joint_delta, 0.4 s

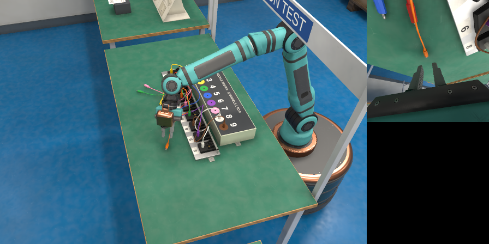R joints -8 16 93 32 60 -77, 834 208 872, 17 49 -85, -94 33 0, 24. Base. Camera 925 1175 1962, -11 -68 -72, -99 17 0

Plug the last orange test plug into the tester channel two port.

R525502576695429344500 B500500500
